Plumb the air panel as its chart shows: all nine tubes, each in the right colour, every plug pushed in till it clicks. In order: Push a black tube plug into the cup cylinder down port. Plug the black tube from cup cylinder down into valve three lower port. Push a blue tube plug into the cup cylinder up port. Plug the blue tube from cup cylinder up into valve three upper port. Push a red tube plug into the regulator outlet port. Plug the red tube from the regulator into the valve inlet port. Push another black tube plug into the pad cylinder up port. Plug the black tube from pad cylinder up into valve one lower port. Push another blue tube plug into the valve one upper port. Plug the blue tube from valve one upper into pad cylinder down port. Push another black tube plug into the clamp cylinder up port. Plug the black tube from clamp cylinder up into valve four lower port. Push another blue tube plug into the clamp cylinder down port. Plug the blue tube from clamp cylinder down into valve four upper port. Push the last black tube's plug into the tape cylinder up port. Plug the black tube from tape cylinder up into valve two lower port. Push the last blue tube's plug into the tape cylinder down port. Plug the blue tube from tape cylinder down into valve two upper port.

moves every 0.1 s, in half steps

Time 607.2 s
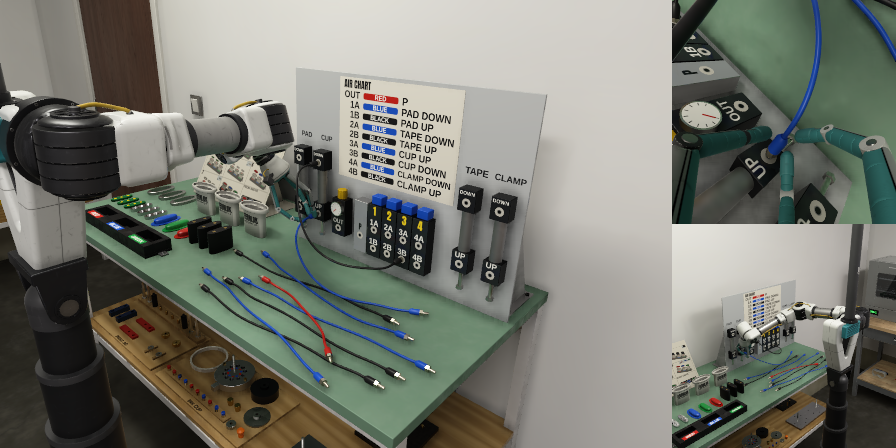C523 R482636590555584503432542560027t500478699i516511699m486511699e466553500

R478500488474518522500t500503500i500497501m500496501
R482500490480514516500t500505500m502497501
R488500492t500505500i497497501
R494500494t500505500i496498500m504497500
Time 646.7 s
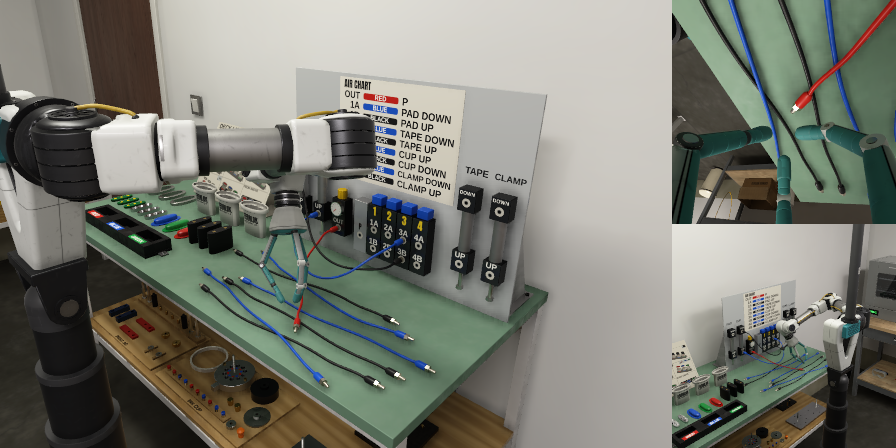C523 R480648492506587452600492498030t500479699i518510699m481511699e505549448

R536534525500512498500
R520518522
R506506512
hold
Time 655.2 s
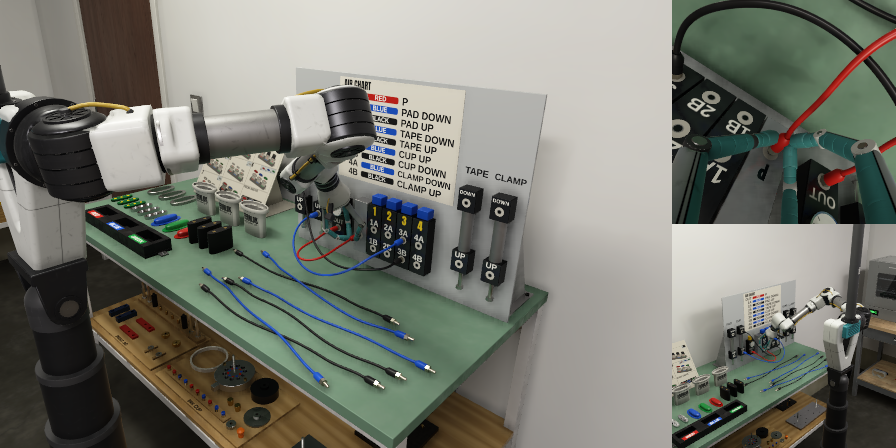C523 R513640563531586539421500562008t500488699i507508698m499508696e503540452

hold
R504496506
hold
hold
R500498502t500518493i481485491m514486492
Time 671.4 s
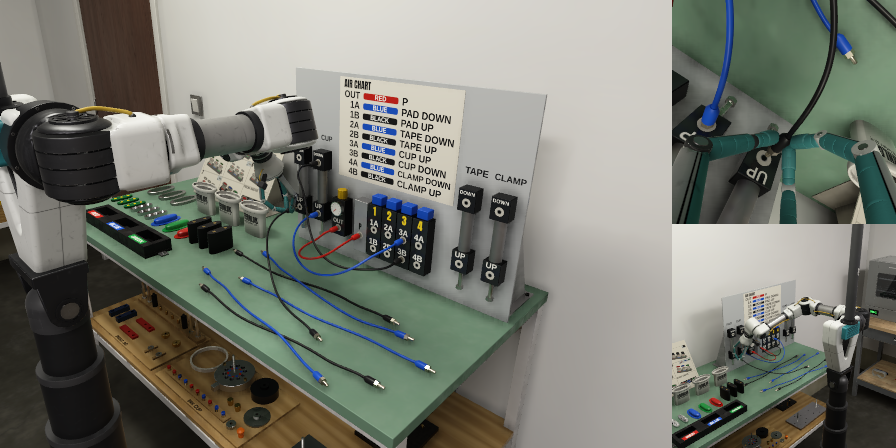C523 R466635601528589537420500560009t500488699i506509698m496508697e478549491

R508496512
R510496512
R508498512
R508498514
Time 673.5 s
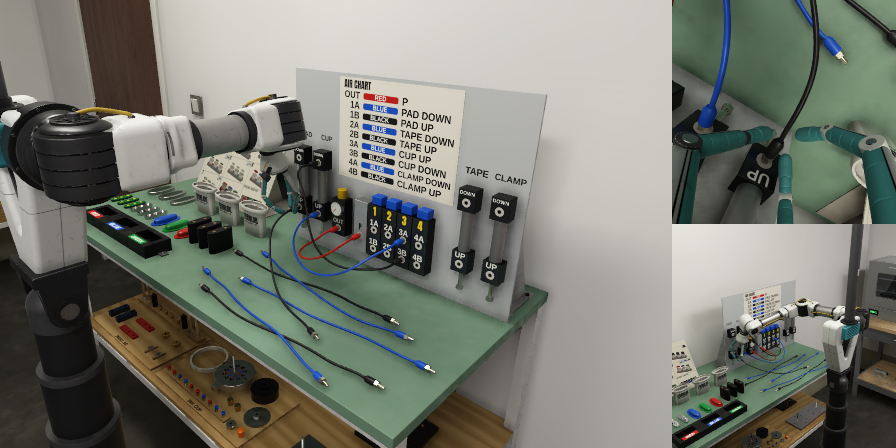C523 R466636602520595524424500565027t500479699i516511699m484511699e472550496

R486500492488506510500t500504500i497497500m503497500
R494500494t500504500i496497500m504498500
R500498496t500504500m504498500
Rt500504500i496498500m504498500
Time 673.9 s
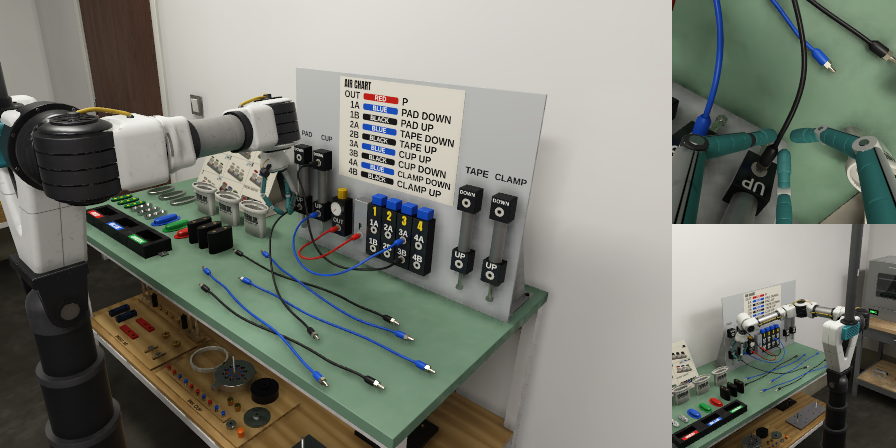C523 R465636601516597518426500567015t500485699i512507699m489507699e470551498

R500498498t500505500i496498500m504498500
R500498500t500505500i496498500m504497500
Rt500505500i496498500m504497500
Rt500506500i496498500m504496500
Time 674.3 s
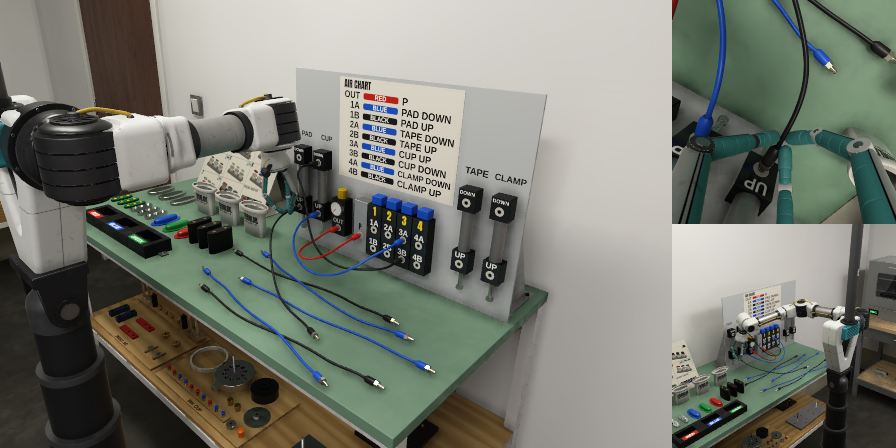C523 R465636601516597518426500567008t500488700i508505700m492506700e470551498

R498498502t500507500i496497500m505496500
R500494504t500502499i495497499m505495499
R502492506i494496499m506494499e492494504
R506492508i493496499m506494499
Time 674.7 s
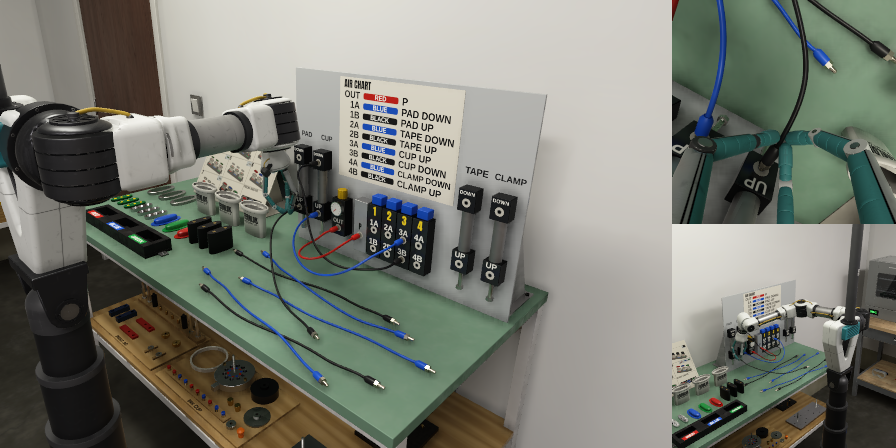C523 R465635601516597518426500567005t500488701i506504701m496504701e469551498

R508494510i494496499m506495499
R510496512i497498499m502497499
R510496512t500519493i478488489m520486489
R512496514t500533485i460478475m536477476
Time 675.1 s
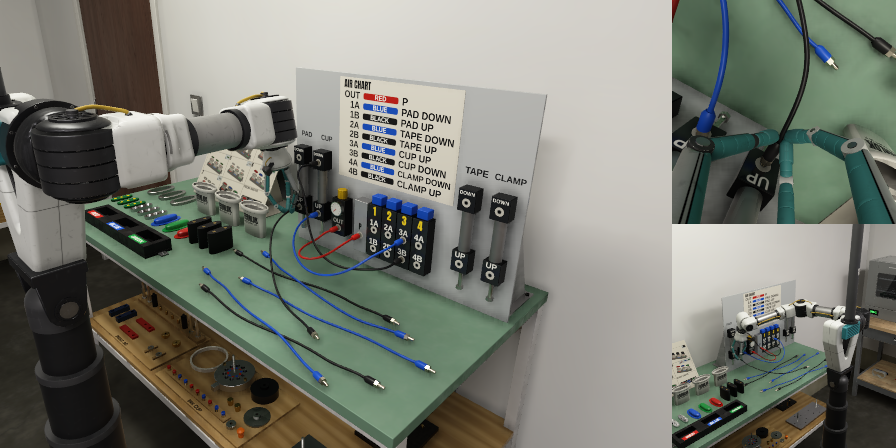C523 R466635602516597518426500567003t500487700i507502701m500503700e468550499

R512496514t500544477i448472462m546470463
R512494514t500542478i448472463m545470465
R514494514
R516494516
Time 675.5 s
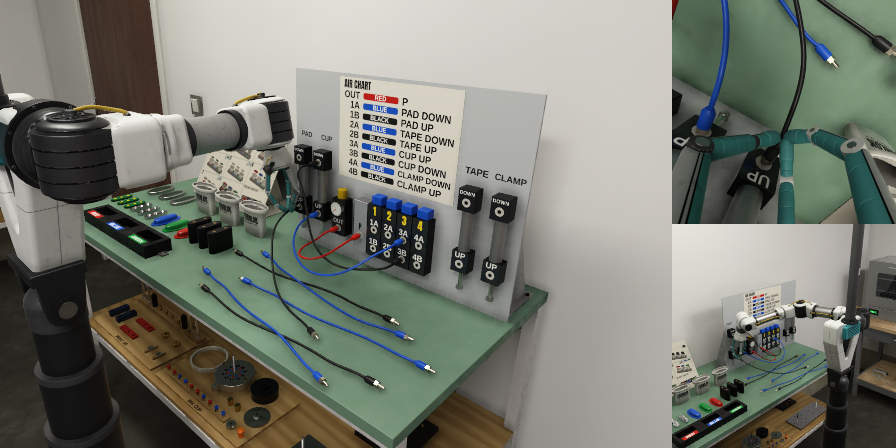C523 R467635603515597517426500567001t500489699i507501701m502502698e467551500

R518496518
R508498510
R502498502m543472467
R498498498
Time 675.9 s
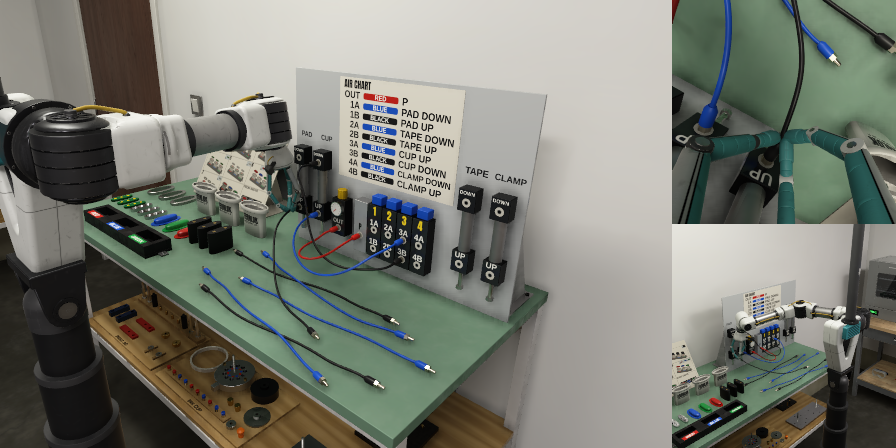C523 R467635603516597517426500567001t500489699i507501701m502502698e466551500

R496498496
hold
hold
hold
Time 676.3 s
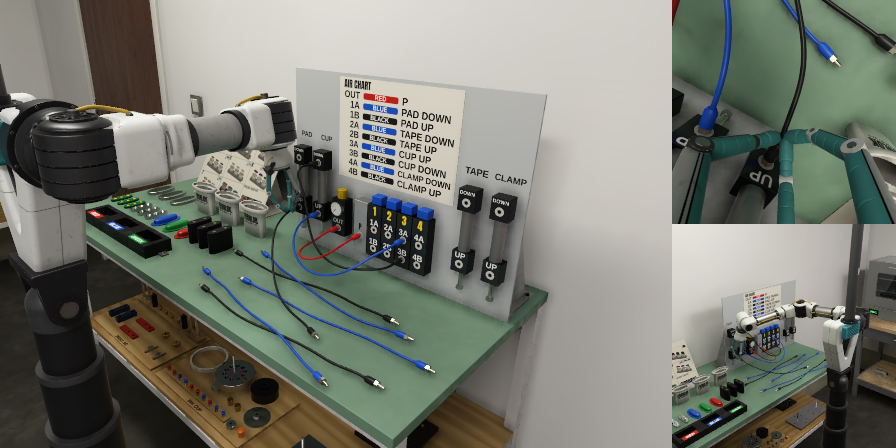C523 R467635603516597518426500567001t500489699i507501701m502502698e468551499

hold
hold
hold
Rt500541479i448473464m543472468
Rt500531485i460480475m531479479
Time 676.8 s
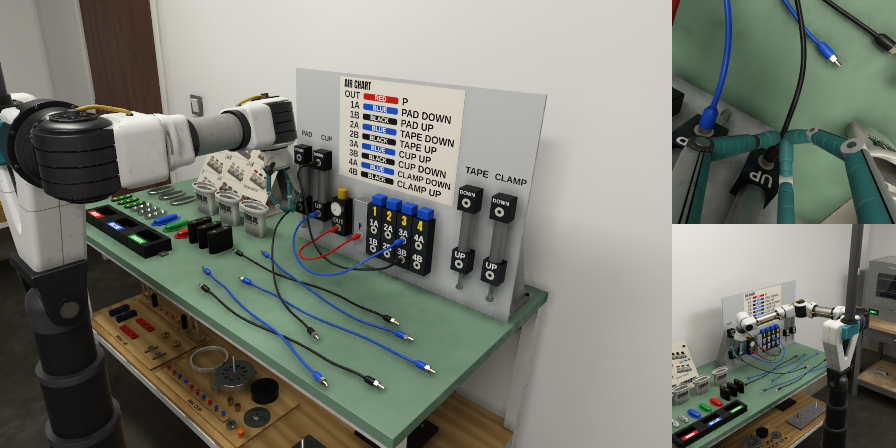C523 R467635603516597518426500567001t500489699i507501701m502502698e468551499

Rt500511495i486494491m505494494
Rt500497500i505505498m486505501
Rt500495500i507507499m483507502
Rt500494501i508507500m482507504
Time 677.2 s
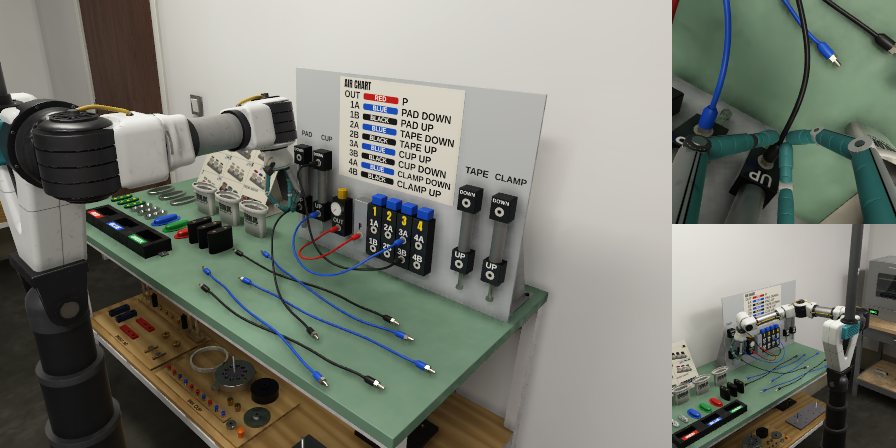C523 R467635603516597518426500567006t500487699i509504699m497504697e468550499

Ri505504501m486505503
Rt500499501i501500501m497501501
R494496496t500497500i503501500m499501500
R486480486t500496500i503502500
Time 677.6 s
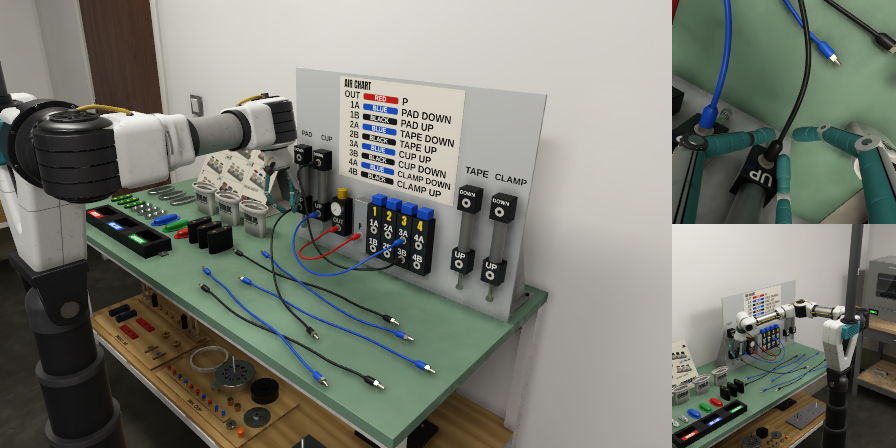C523 R467635603516597518426500567025t500482700i515509700m482510700e468550499

R472462472500502500500i503502500
R449456447500510498500
R429460425500522496500e534456472
R419474413500534494500e528458474
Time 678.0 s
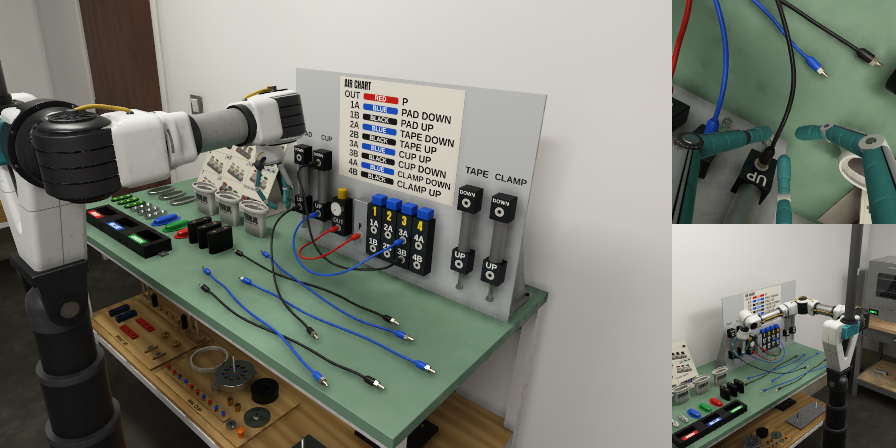C523 R461629596518597518429500571030t500478700i518511700m481511700e473546495

R423486409500542492500
R441496405500546492500
R461502401502550492500
R487506396502550492500
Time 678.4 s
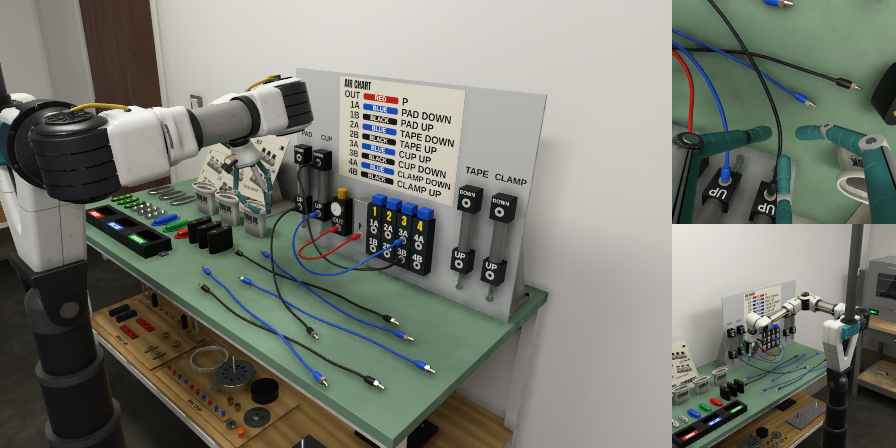C523 R452628582525596514446502584030t500478700i518511700m482511700e477541492

R507510396502550492500
R525514398500550492500e535498463
R535514402500550492500e535496461
R541514403500550492500e535496459
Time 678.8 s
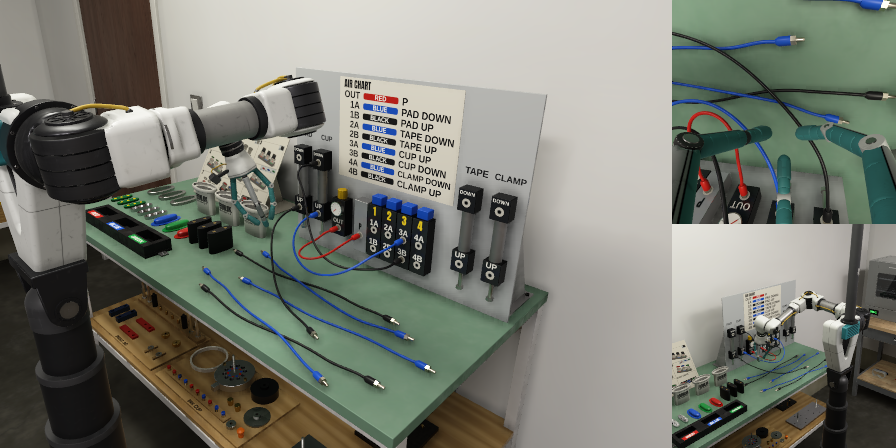C523 R454629565533594507472502596030t500478700i518511700m482511700e483540486

R543514403502550492500
R543516403502550492500
R543516403502550492500
R543516403500550492500
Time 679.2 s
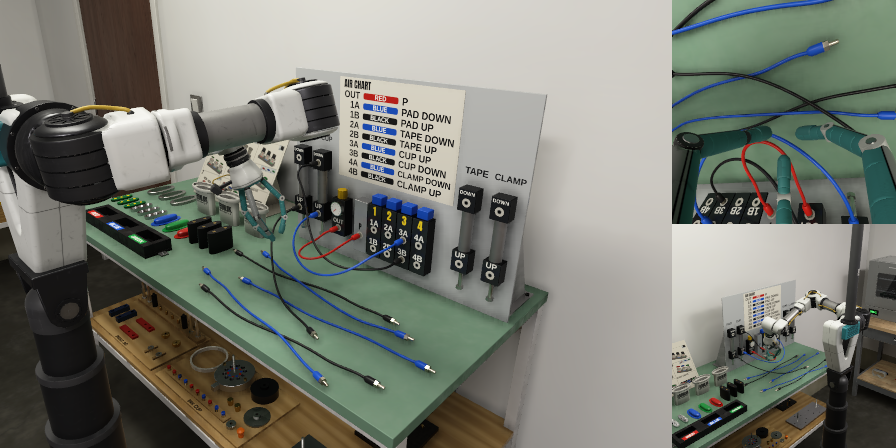C523 R463632546538592498504501600030t500478700i518511700m482511700e489541478

R545514403500550492500e533506452
R545514405500550492500e531504452
R545514405502550490500
R545516405502550490500
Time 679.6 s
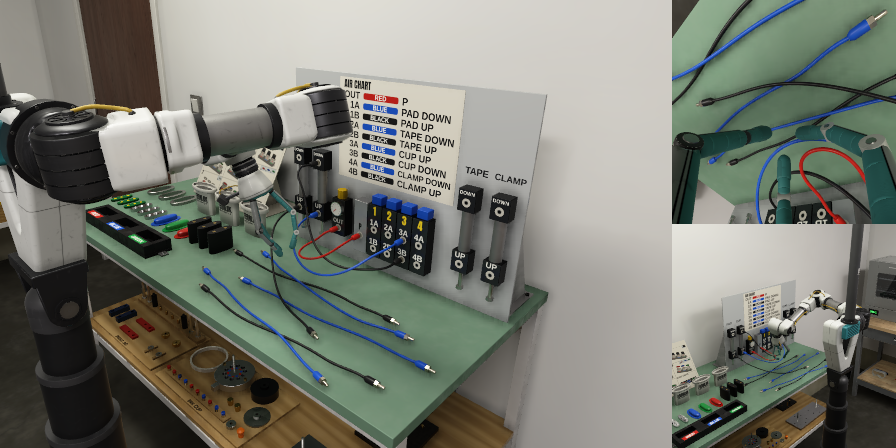C523 R471635529540591487532499595030t500478700i518511700m482511700e495541469

R545516403502550490500
R545516403502550492500
R545514403500550492500
R545516405500550492500e527508434
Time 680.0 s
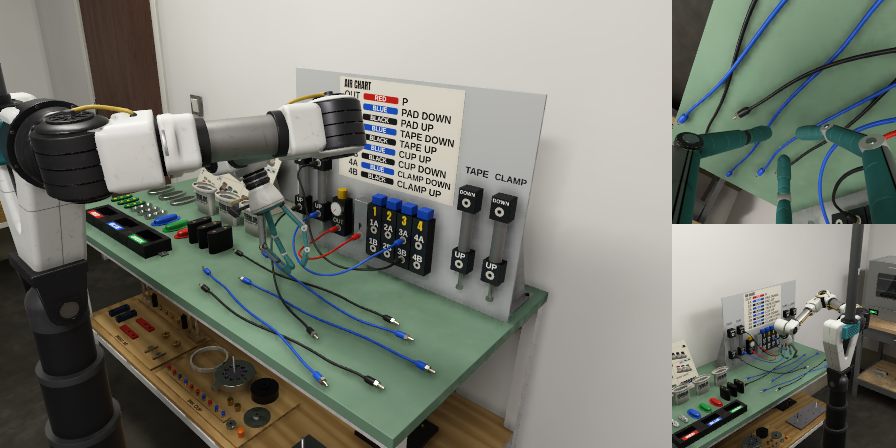C523 R479638512539589477558496581030t500478700i518511700m482511700e501544458

R545520405500550492500e525508432
R547534403502546492500
R547550405502540492500
R537564423500526494500
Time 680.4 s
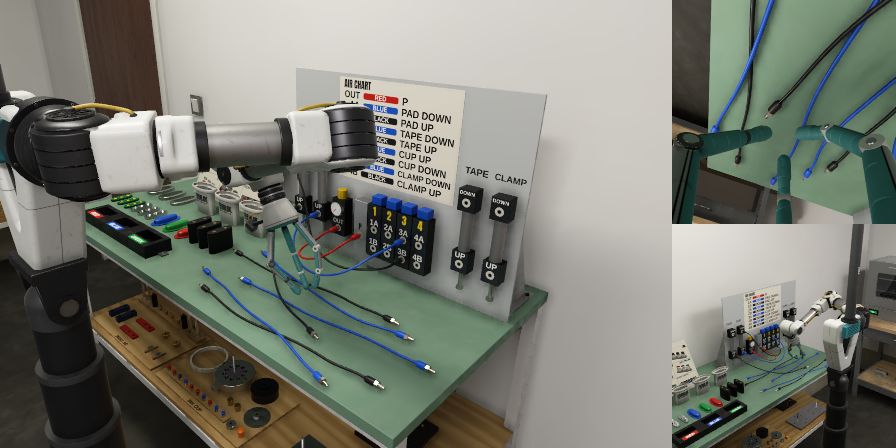C523 R486642498536588468576493565030t500478700i518511700m482511700e505546446

R527566450500514496500
R512548476
R504524490
hold
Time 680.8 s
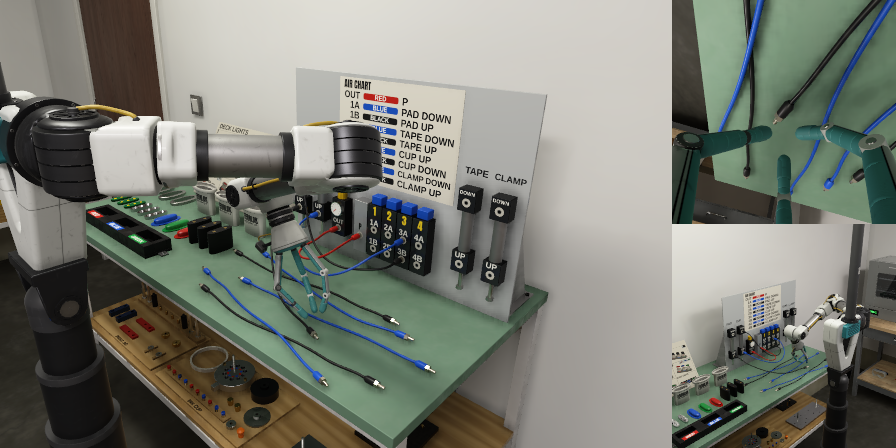C523 R491652489534587465581491558030t500478700i518511700m482511700e506552442

hold
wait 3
R496496502
hold
hold
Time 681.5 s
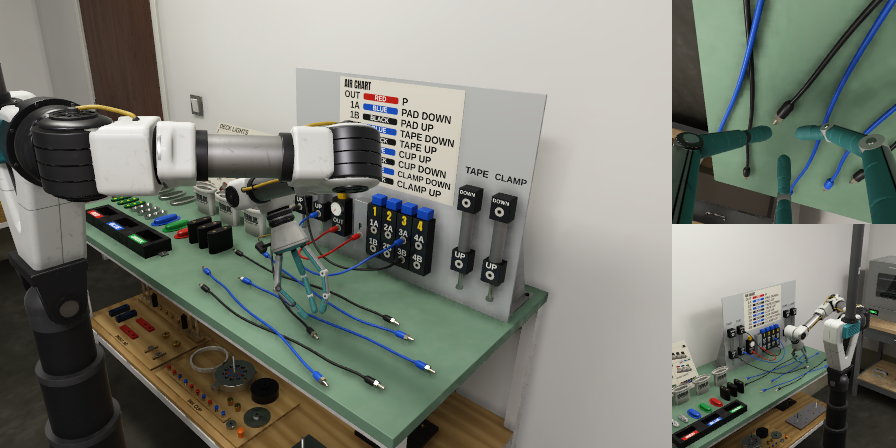C523 R491652489535587465581491558030t500478700i518511700m482511700e506552441

R498526502500508500500
R496550504500514500500
R496562502
R496552502t500504500i497498500m503498500
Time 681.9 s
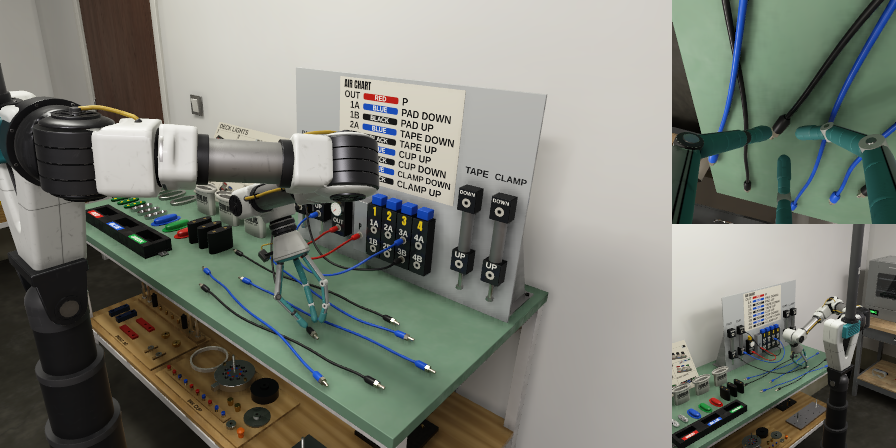C523 R491659490533587463584491553030t500478700i518511700m482511700e505556443

R498534500t500506500i495497500m505497500
R498522498t500506500m505497500
R498516500t500506500i495497500m505497500
R496512500t500499500i495497500m505497500
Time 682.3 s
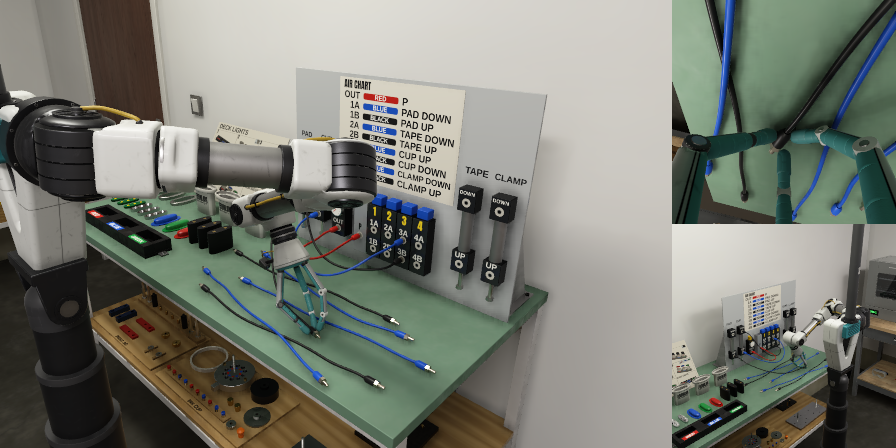C523 R491664490532587463584491553016t500485700i511508699m488507700e505559444

R496510500i501499500m505497499
Rt500504499i501498500m502499499
Rt500515496i492492497m511493495
Rt500523492i481485491m522486489
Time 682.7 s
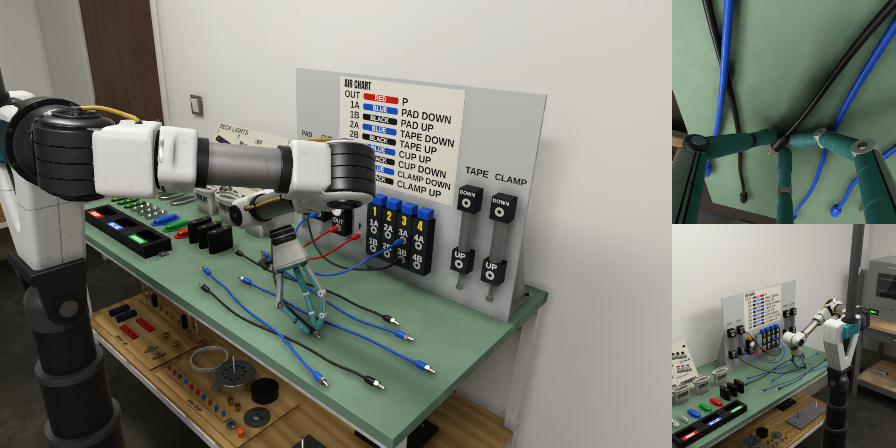C523 R490664490533587463584491553013t500485700i508508698m490507699e505559444

R498504498500502500500t500527489i474480486m529480484
R500502498i476479486m522480487
R500494498t500525490m520479488
R498486498i478478486m519479488
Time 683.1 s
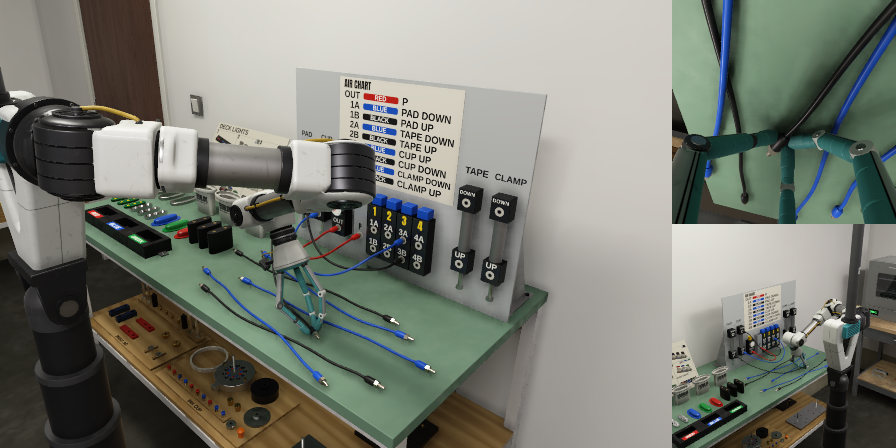C523 R490664490532587463585491552008t500487699i505508698m496507698e505559444

R498474498
R496460500t500519493i487483492m510483493e506474490
R496450500t500518494i488483493m509483494e506468490
R498446500m509483494e506464490
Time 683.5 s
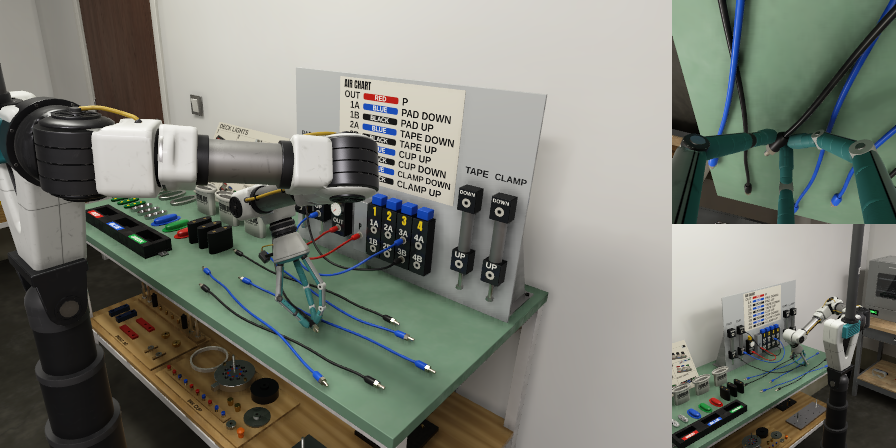C523 R491658490532587463585491552008t500485699i505507698m495505698e505556443

R498458500t500521493i488483493m509484494e504474492
Re502486496
hold
Ri490483493m509484494
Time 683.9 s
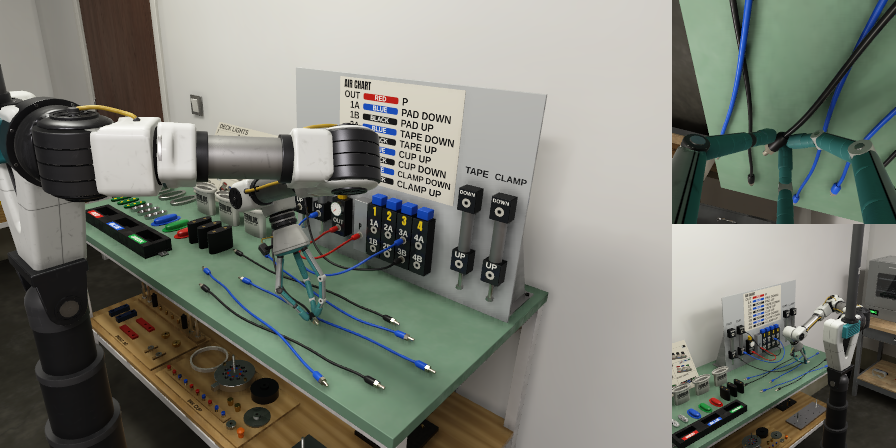C523 R491655489532587463585491552008t500485699i505507698m494505698e506553443

hold
hold
R496478506500490500500m508484494
R498462512498480500500
R498452524498466500500i491482493m507484494
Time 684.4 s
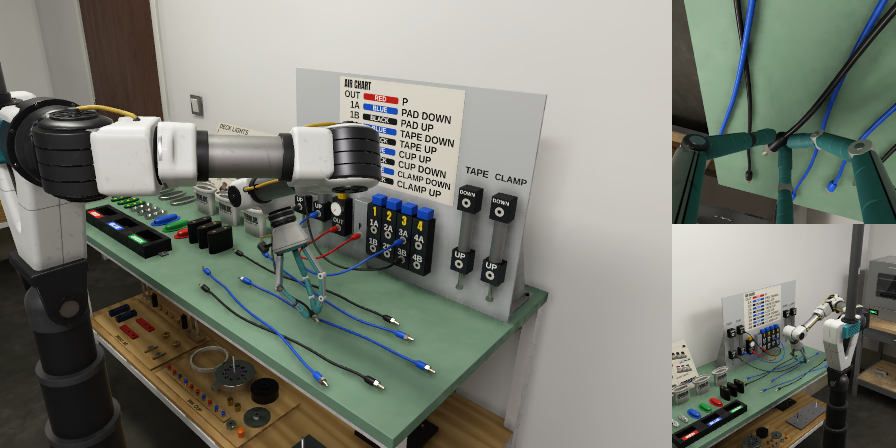C523 R491653490533587464583491554008t500485699i505506698m494505698e506552443

R498456532498460500500
R501464540498454502500
R501470544498452502500t500521492i492482493m506484495
R503474546496452502500
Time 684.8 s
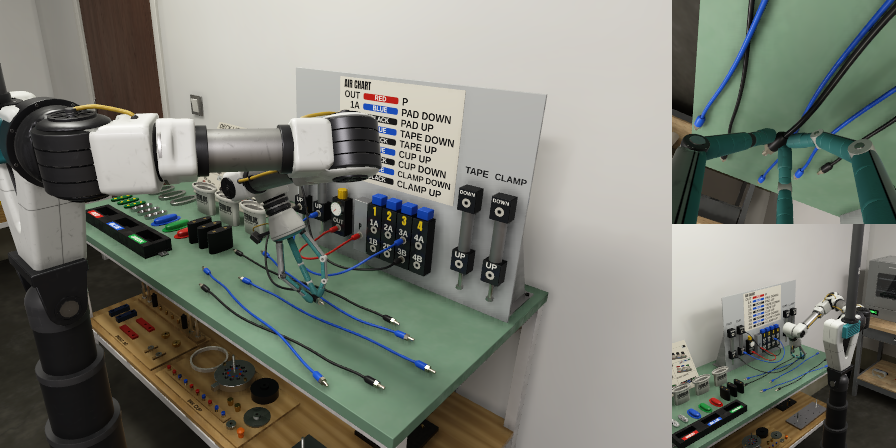C523 R492646497541587472566493575008t500484700i506506698m494504698e506548444

R503476548496452500500
R503476548498452500500
R503476548498452500500e500478502
R503478546498452502500e500478498
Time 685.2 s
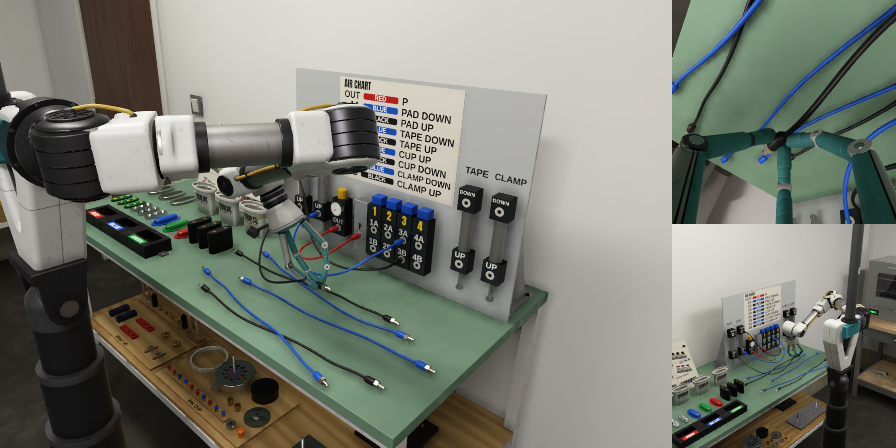C523 R493642506547587483543494590008t500484700i506505698m494504698e505545447

R503478546498452502500e498476500
R505478548498452502500
R507478548498452500500
R509480548498452500500t500523492m505485496
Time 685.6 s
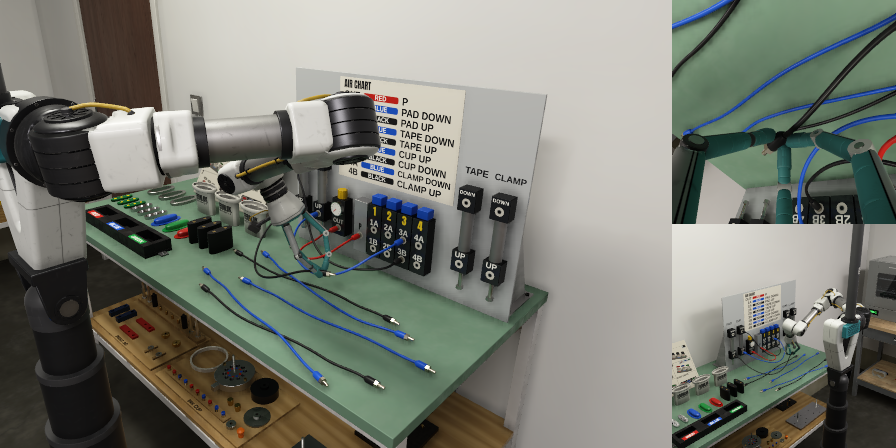C523 R494639514549587495517496598008t500483700i506505698m494504698e505541447

R511482548498452500500
R515484546498452502500
R517486546498452502500
R521486546500452502500
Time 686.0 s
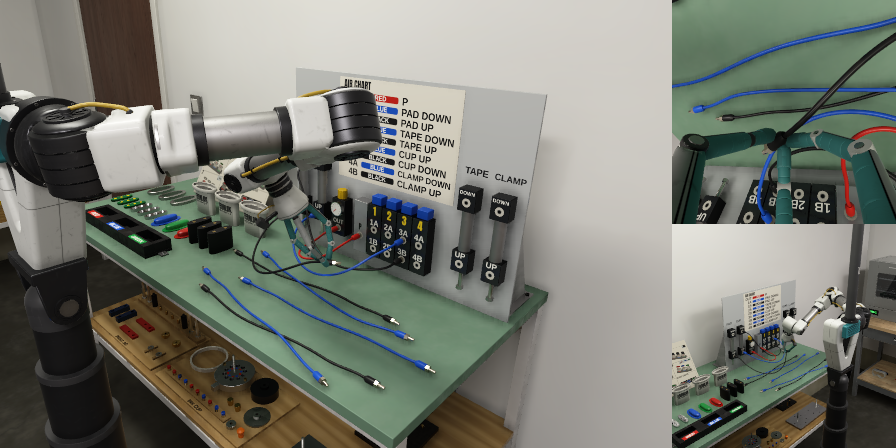C523 R496637522548588506493498600008t500484700i506505698m494504698e505539445

R523488546500452500500e504486476
R525490546498452500500
R529492544498450500500
R531496542498450502500
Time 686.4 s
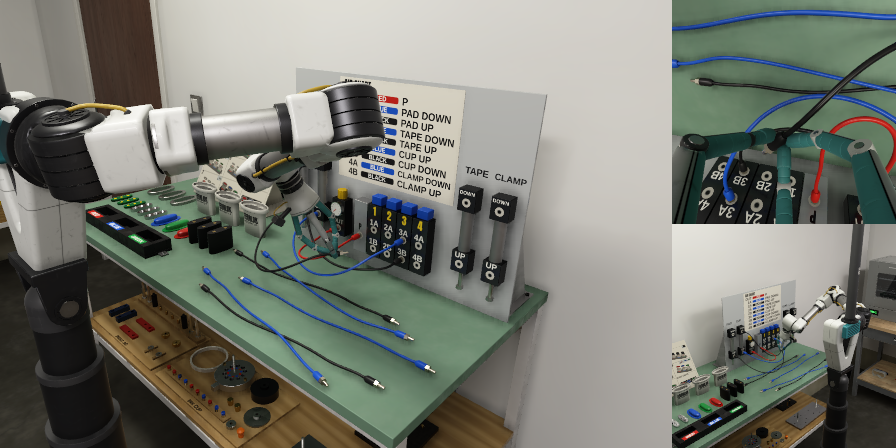C523 R501636531544588519462499593008t500484700i506505698m494504698e506537442

R535498540498452502500
R535502538498452502500
R537504537498452500500
R539508539498452502500
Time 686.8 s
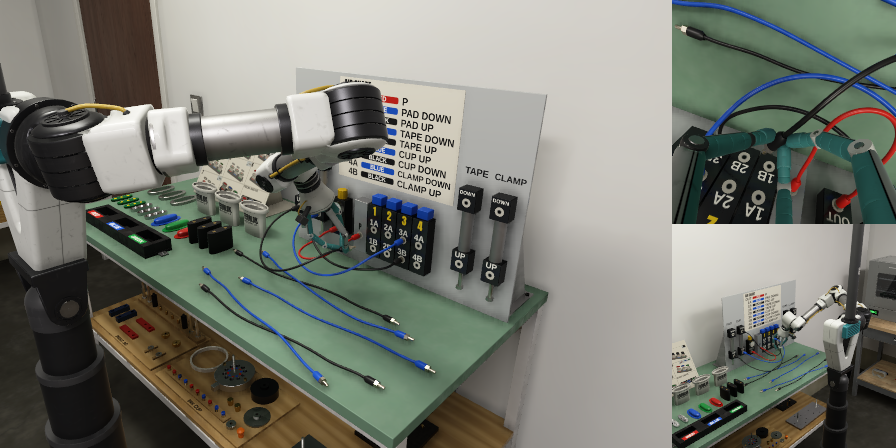C523 R507636539536589529438500579008t500484700i505505698m494504698e507536438

R543512541498454502500
R547524547500464502500e502528502
R547538551500476500500e500538518
R537544543e498542526
